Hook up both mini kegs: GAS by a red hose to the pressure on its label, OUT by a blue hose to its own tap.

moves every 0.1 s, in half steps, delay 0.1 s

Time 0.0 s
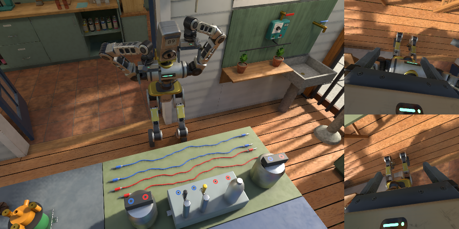C547 R465673483500600500401500485110e403640513 L523653507500600500401500484110e571633549

hold
R500496500 L500496500
R500486500e500486500 L500486500e500486500
R500472500e500470500 L500472500e502470501
R500460500e500460500 L500460500e500460500
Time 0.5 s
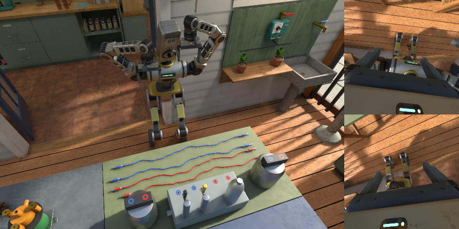C547 R465670483500600500401500485110e403636513 L523649507500600500401500484110e570629549

R500450500e503458500 L500450500e496458499
R500450500e503458500 L500450500e494456501
R500458500e500458500 L499458502e500458500
R500460500e500458500 L500458500e499458502
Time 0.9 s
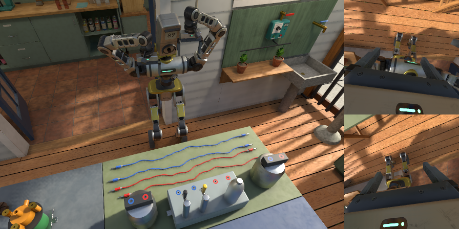C547 R465659483500600500401500485110e403627513 L523639507500600500401500484110e570620549

R500460500e500458500 L500460500e500458500
R500458500e500458500 L500458500e499458502
R500458500e500458500 L500458500e499458502
R500460500e500460500 L500460500e501460498
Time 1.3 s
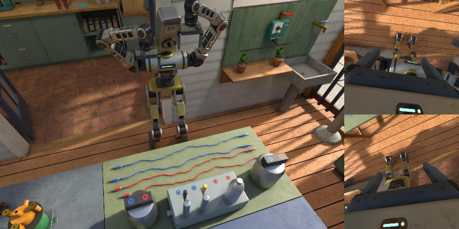C547 R465650483500600500401500485110e403618513 L523629507500600500401500484110e569610549

R500462500e500460500 L500462500e503462497
R500462500e500460500 L500462500e503462497
R500468500e497462500 L500468500e506462499
R500480500e496470499 L500482500e506470502
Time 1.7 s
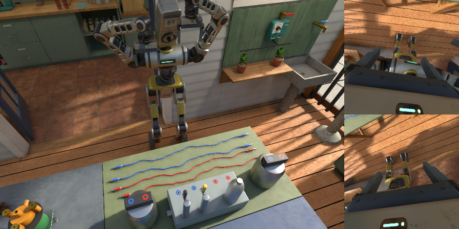C547 R465642483500600500401500485110e403609513 L523621507500600500401500484110e570602549

hold
hold
R500500500
hold
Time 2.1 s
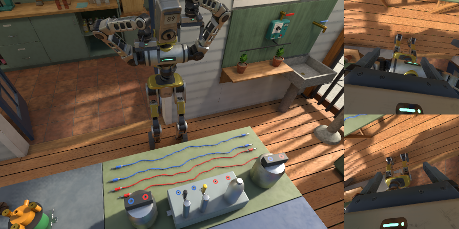C547 R465641483500600500401500485110e403607513 L523621507500600500401500484110e571600549

L500498500
B502500501
B510500503
B523500507
B536500511
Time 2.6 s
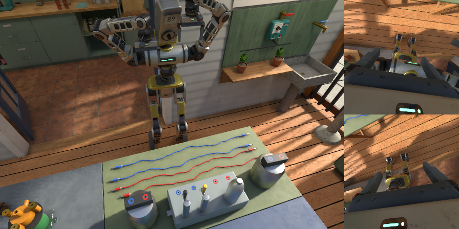C547 R466641479500600500401500484110e404607508 L524620504500600499401500483110e572600545

B546501514
B554501516
B559501518
B561501519
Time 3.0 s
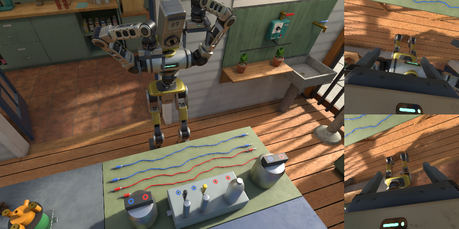C547 R475641455500600500402500479110e411607481 L532620482500600500402500479110e577600527

B560501519
B555501517
B548501515
B538500512
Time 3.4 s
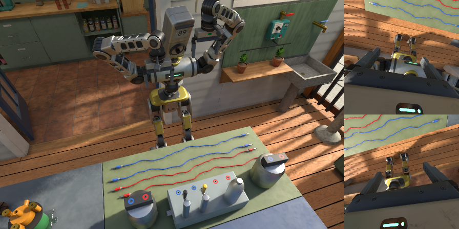C547 R485641430500600500403500474110e420607453 L541620460500600500404500473110e583600507

B526500508
B512500504
hold
hold
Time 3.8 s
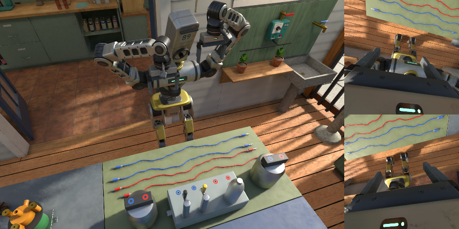C547 R489641423500600500404500472110e423607445 L543620454500600500404500472110e585600502

hold
hold
hold
hold
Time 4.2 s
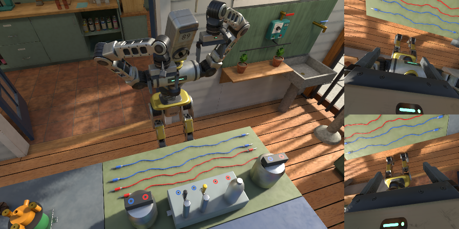C547 R488641423500600500404500472110e423607445 L543620454500600500404500472110e585600502

R500502500500500500460 L501502498500500500460
R501510490502506494460 L505512488499494507460e519510490
R500522479506514487460 L512524476498488514460e538522482
R501536464510522479460 L522542458499480523460e554532482
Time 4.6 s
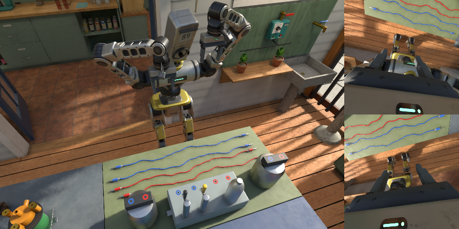C547 R488643421505600502403505477065e421609444 L544623452495600499406495468068e589603500

R503548453515528473500e457546467 L528556445500472531500e569546480
R502554444517534467500e448562459 L533564436498466537500e577558483
R502558439517538464500 L535568430498462540500e572560495
R500560440515538463500 L535570430497462541500e566560503
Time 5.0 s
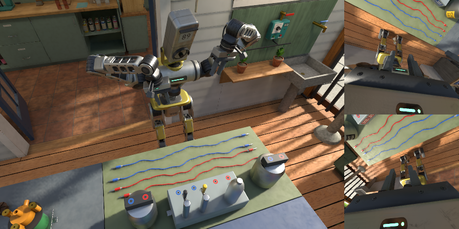C547 R489655409530595509405530504034e410621437 L551637438469595494421471446034e605614497

R500558440516538462500 L534570432497462541500e559562508
R499558439518538463500 L535568433498462540500e553562508
R497558438517540464500 L538566433496462539500e548562511
R498556441515540466500 L538566436496462539500e544562513
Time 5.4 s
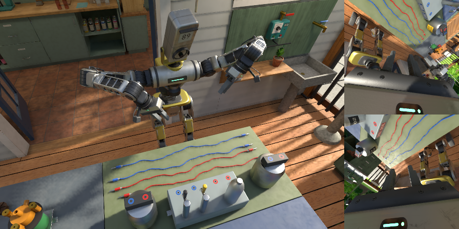C547 R489668396558581508422552536034e400634435 L559652423445581479453449428034e617628499

R496554442514540465500 L538566438496462539500e538562514
R493554442514540465500e465566505 L537564440496460539500e533560517
R491552443515542466500e466568506 L539564441495458537500e527558517
R489550444514544467500 L542562447496458536500e523554519
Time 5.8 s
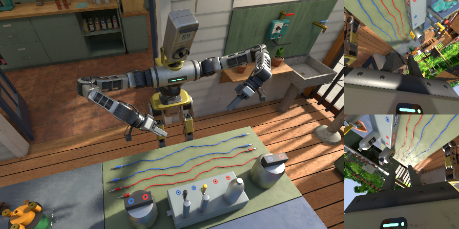C547 R487680383578563495453563563034e392648435 L568667410433562458493439421034e624641502

R485552446513544469500 L544562451497456534500e517544520
R484552447513546472500 L543562455497454531500e513536519
R481550448512548473500 L543560458497454531500
R480550452512548473500 L544558463498452530500
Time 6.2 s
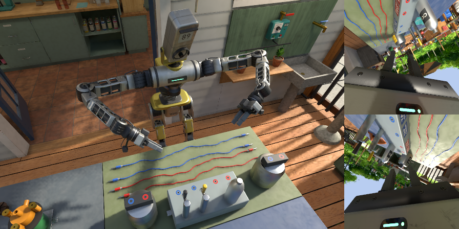C547 R484692371584546472493561579034e388657438 L577681400438544435535441427034e627650506

R478548455513548475500 L544556469500452528500
R474546460514550477500 L546554473499452526500
R471546460512550479500 L549554479501450524500
R470542464512550479500 L550554484504448524500
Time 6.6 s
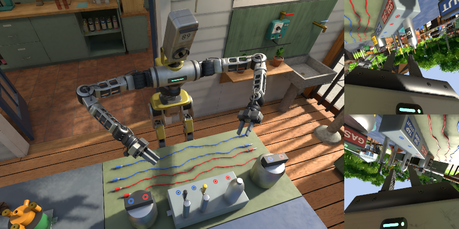C547 R478703362576536445533551579034e387660439 L587693394458533415570452447034e629656508

R466544466514552480500e513484485 L549552489505448522500
R463540466513552482500e513498482 L549548491505450522500e497498482
R460544469514552483500e510516482 L549550494506450521500e502518486
R461540472514552483500e507526485 L548550499507448519500e503530484
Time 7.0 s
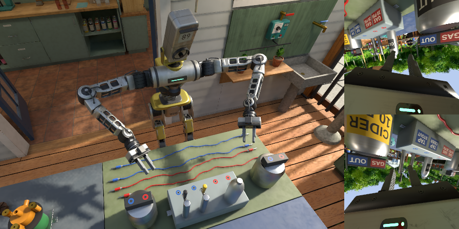C547 R471712355555533423568535564034e389660436 L598704392488532406592468477034e629657505

R461540475513552485500e510530485 L547550503507448519500e503534481
R460540477514552486500e514532480 L547548506507448519500e501536480
R460540479514552486500e519528477 L549548507506448518500e501538477
R457538483512552486500 L548548511506448518500e497532472
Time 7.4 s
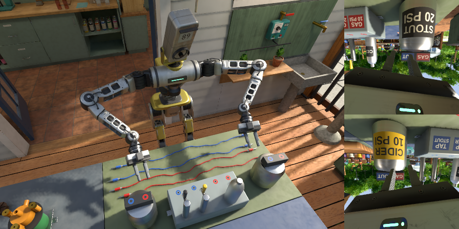C547 R460722349521539410594518530034e392667431 L610717393524539411597484519034e629665501

R456538484512554486500 L547546513506446518500
R458536485513554487500 L547544513506446515500
R459536487512554489500 L545544512506446515500
R461534491510554488500 L544544513506446515500
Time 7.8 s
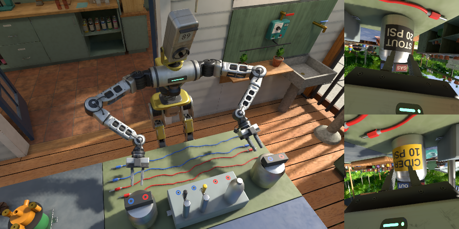C547 R452729347492545411600509496034e400670424 L619726396549546426585494552034e627669491

R462534492510552488500 L541542513506448515500
R464532493512552489500 L539540512504448514500
R465530495512554489500 L537540512505446512500
R468530494510552488500e543510473 L532538511507448514500
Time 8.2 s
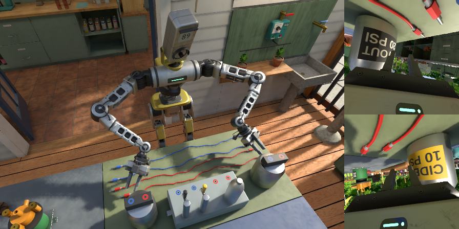C547 R444737345463554425590502457034e409673418 L628735399568555452558499582034e623673481

R471528497509550489500 L531536510504450514500e474514453
R477522499509544492500 L526530509504456511500
R482518500509536492500 L518524507504464508500
R487514500505526494500 L510516506502474507500
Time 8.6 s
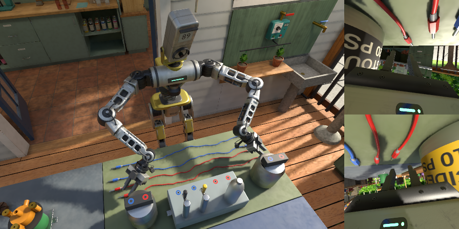C547 R439742345445563445571500429034e417676413 L633742401575562479527500596034e618676472

R492508501503516497500 L507510504502484504500
R494504501501508498500 L506506502500492503500
hold
hold
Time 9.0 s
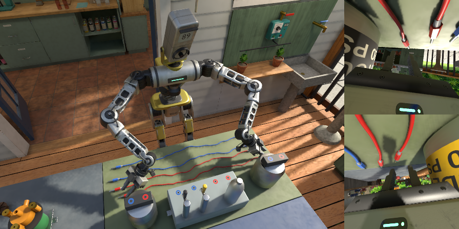C547 R437743345442564450565500424034e419677413 L634743402575565485520500598034e617677471

hold
R502510501500500500500 L502510501501500498503
R502522504 L502520504
R500530503500502500500 L502530504
R499530502 L502532504
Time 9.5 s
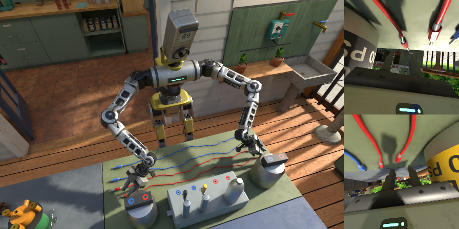C547 R438746345442564450565500424034e420679413 L634746402575564485520500598037e616679470

R500526500 L502528501
R500522500 L500522500
R500516500 L498514499
R500510500500500500466 L498510499500500500463
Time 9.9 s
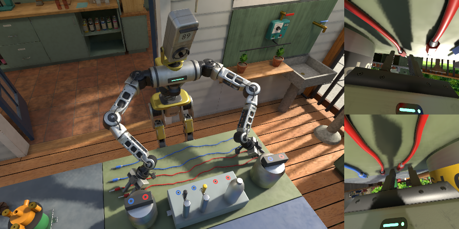C547 R438752345441564451564500423034e421682412 L635752402575564485520499598037e615681469

hold
hold
hold
R500498500 L500502503
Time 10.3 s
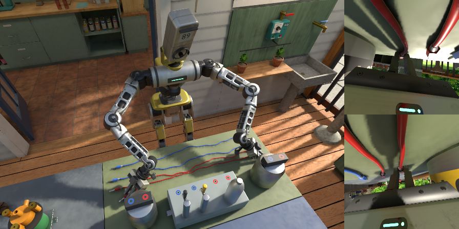C547 R438753345441564451564500423014e422682412 L634753402576564485520500598014e615682469

R506486505 L497492503499498502500
R515468510501504496500 L495478503497496503500
R534454518500512484500 L492460504490486512500
R552446525500518472500 L486450504481476523500
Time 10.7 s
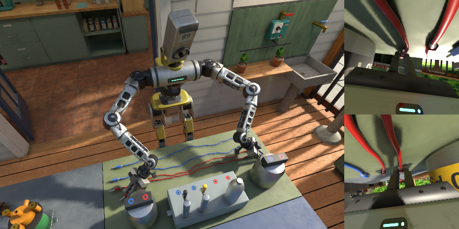C547 R440748347442566452562498422014e421679412 L633750403574565486517502599014e616680471

R571444531500522463500 L485440503474470531500
R584448531501526459500e509476492 L486434501472466534500e519466527
R592454530502528457500 L487432497471464535500
R596460528502528457500 L488432495472464534500
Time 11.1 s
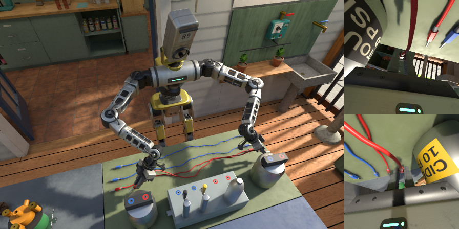C547 R457736354456581462544483412014e422674411 L630736403560579488490523597014e620673476

R598464527500526456500 L488434495472464534500
R598468527499526457500 L490434494472466534500
R599470525501526459500 L491432489472466534500
R600472524502526457500e528502492 L492434488471464535500
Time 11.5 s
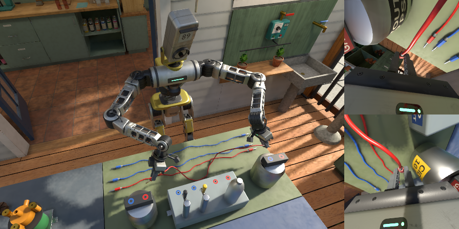C547 R478728360477592469518472405014e428675409 L628721402542589483458536583014e623669481

R600474521500528456500e528498492 L494434485469464534500
R601476519500528456500 L494434482470466532500
R604476516500526456500 L498436477472466534500e504484511
R605478515499526457500 L499438473472466534500
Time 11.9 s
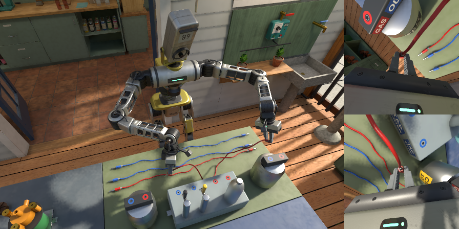C547 R501723364502596472488472405014e434675408 L626706398525592471428537559014e625666485

R605478512499526457500 L500442469472466534500
R604478506499526457500 L502444463472466534500
R603480498500526456500 L504450454469464534500
R604482491500528456500 L507458448469464534500
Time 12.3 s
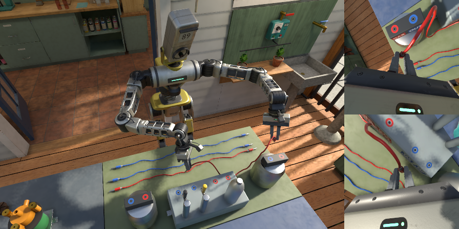C547 R524718366527591469461480410014e443679407 L627693391510589456408525529014e624665484

R599484478499526457500 L511468444472466534500
R592486468499524460500 L512480442474470531500
R573496459500518469500 L511494446479476522500
R553506456498512480500 L512506458486484514500
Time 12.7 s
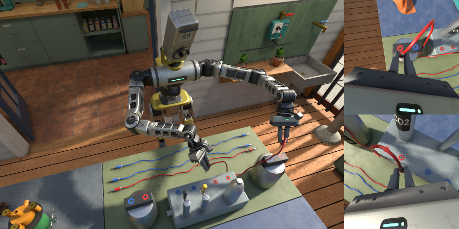C547 R545715361547580462441496419014e455684408 L629687378503580440400505502014e622667479

R529514465498508490500 L506512474492492506500
R514518477 L503516487
R502514488
L500504500500500500500
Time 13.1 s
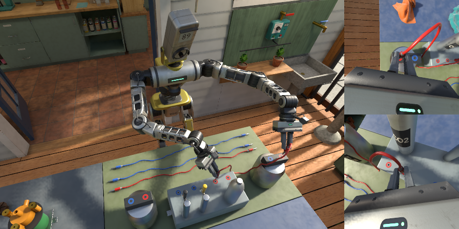C547 R551718355550577460437500422014e460685409 L630690373503577436400500496014e621668477

R498500499
hold
hold
R500506500501500498500 L501506498
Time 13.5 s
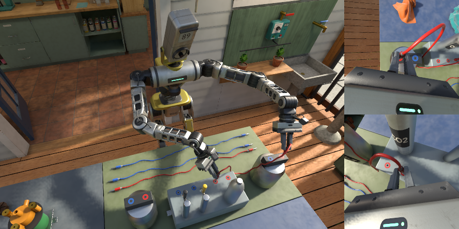C547 R551718354550577459437500422014e460685409 L630690373503577436400500496014e621668477

R500510500501502496500e496504499 L501512498498502499500
R501512498501504496500e496502499 L498514499e502500504
R501508498 L500512500500502500500
R500508500 L500508500
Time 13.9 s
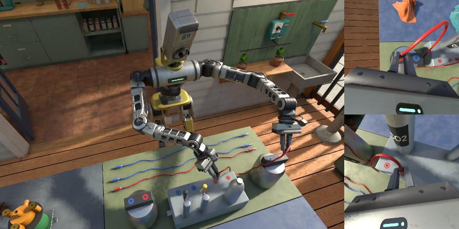C547 R551720354551576459436502423014e459686409 L630693373502576436400501497014e622669478

R499510502 L500510500
R500510500 L498510499
R500512500 L500514500
R500522500503500500500 L500520500
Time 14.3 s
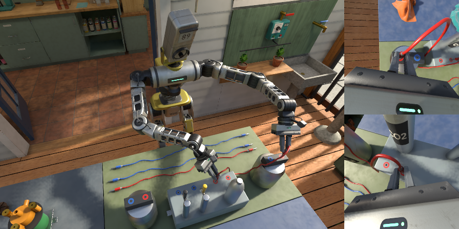C547 R551722355551576459436502423014e459687409 L630695373502576435400501498014e622670478

R500530497 L500526500503500500500
R500530500503500503500 L500532500506500499500
R498542499503500505500 L501544498507500501500
R500544497505500507500 L503554500509500502500
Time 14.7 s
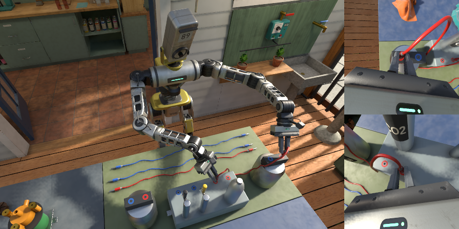C547 R551726354551576459436502423014e460689410 L630698373502576435400501497014e622671478

R498552499506500508500 L503554500512500502500
R500560497509500508500 L503564500
R500568497511500509500 L504572498516500503500
R500554497508502509500 L503576500
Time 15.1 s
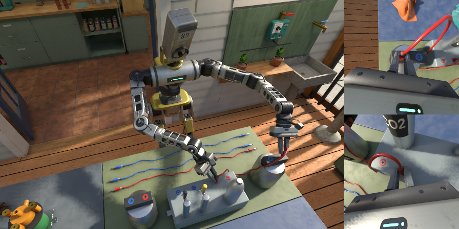C547 R551729354551576460436503423014e461690411 L630699373502575434400501497014e622672478

R500558497509502511500 L503580500519500503500
R498560499 L503576500
R497558497 L502564501517502501500
R498542499508500506500 L503544500513502500500
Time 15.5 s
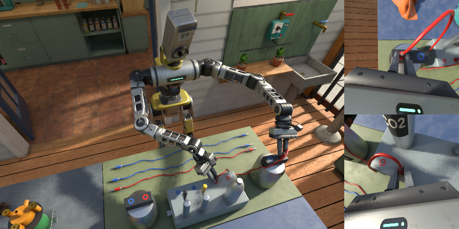C547 R551729354551576460436502423014e461690411 L630701373502576435400501497014e621673478

R498526499505500504500 L501526498510502501500
R500510500503502503500 L501512498506500499500
R500498500500502500500 L500500500501500498500
R500496500 L500496500
